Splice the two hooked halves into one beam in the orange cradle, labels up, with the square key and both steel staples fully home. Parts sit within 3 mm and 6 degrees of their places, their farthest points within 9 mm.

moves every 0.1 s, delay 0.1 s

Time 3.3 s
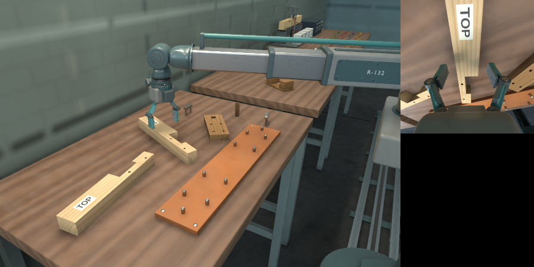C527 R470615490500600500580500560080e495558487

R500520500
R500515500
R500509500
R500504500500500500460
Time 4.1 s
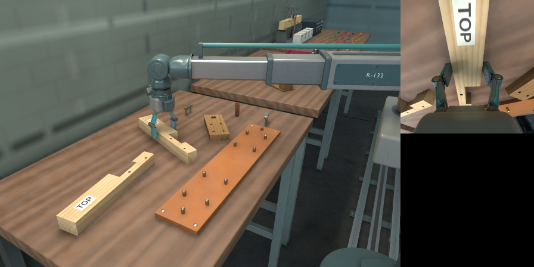C527 R470623490500600500580500560058e494565487

R500500500500500500490
R500500500500500500490
R500500500500500500490
R500498500
R501488500
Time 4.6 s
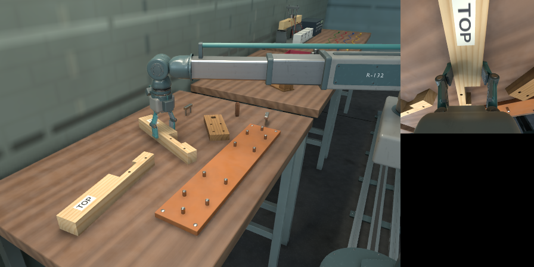C527 R470622490500600500580500560055e494565487

R504477499500502500500
R519470495500509500500
R536470490500518500500
R553477486500526500500
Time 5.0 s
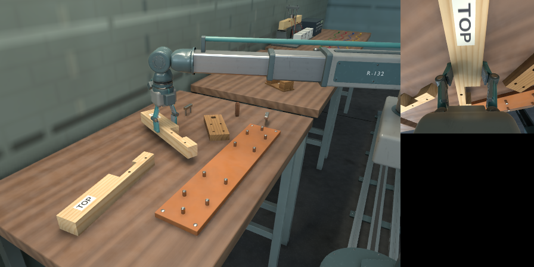C527 R473616489500600500583500556055e496560486

R563485483500530500500
R567492482500532500500
R568495481500533500500
R568495481500533500500
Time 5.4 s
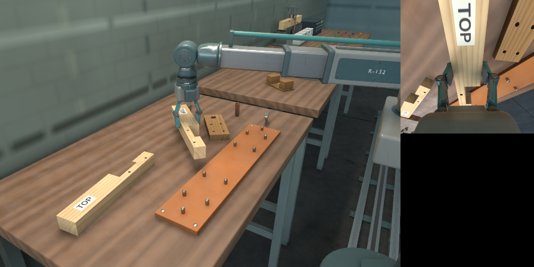C527 R494611483500600500597500523055e515555481

R568495481500533500500
R568495482500533500500
R568496482499533500500
R565498483499532500500
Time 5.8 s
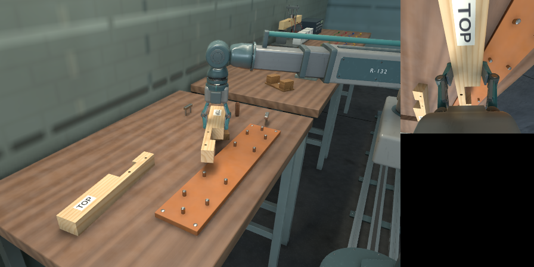C527 R517609476500600500599500484055e539554475

R560500484500530500500
R546505488500523500500
R531509492500516499500
R516509495
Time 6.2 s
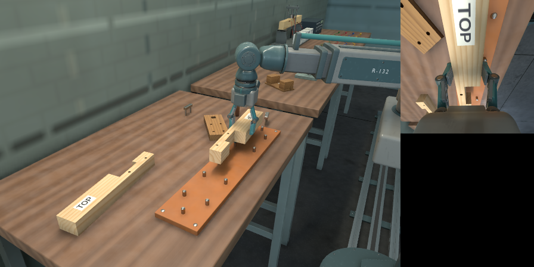C527 R536610471499600500588501452055e560554469

hold
R502501499500501500500
hold
hold
R500504500
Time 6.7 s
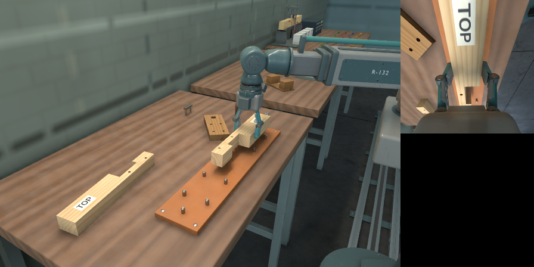C527 R538612470500600500585500448055e563556469

R500508500
R500511500
R500512500
R501511501
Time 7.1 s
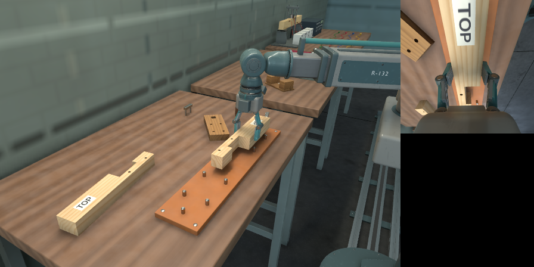C527 R538614470500600500585500448055e563558469

R501510501
R501507501
R500506500500500500516
hold
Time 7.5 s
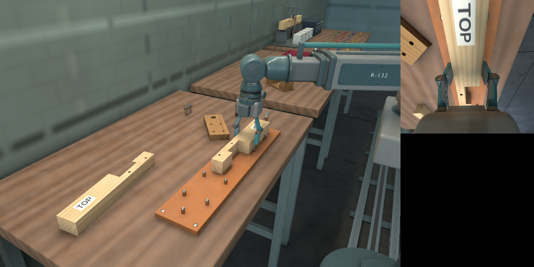C527 R539618470500600500585500448055e564561469

hold
R500501500
hold
hold
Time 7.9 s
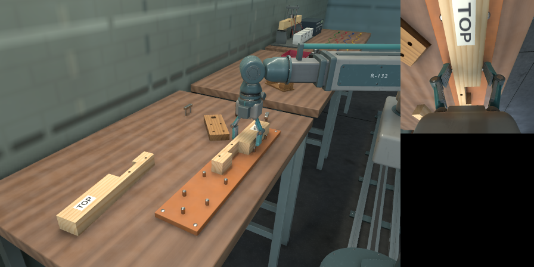C527 R539619470500600500585500448072e564562469

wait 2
R500488500
R499475500500500500503
R495461497
R488455492500499500506
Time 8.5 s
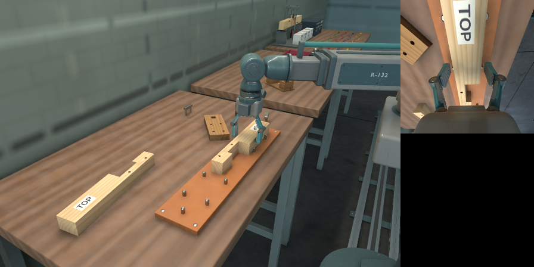C527 R539616470500600500585500448072e564559469

R471464481
R456478471500498500503
R444492465
R440500462500498500500
